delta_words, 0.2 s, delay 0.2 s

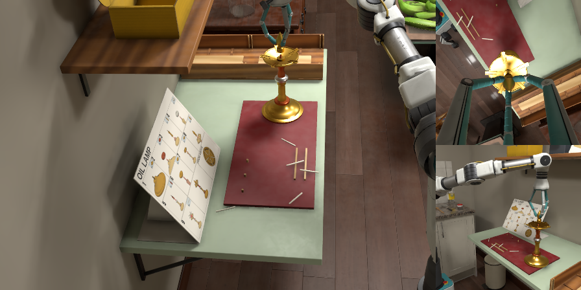R 112 1007 1683, 0 100 0, -35 0 94, 23, tips 0 -16 199, 15 10 199, -17 10 199. Base. Camera 2134, -6 65 76, 100 10 0

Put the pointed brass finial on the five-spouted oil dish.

R right 1 up 1 near 2 close 15t500515495i479490492m523489491 B500500500
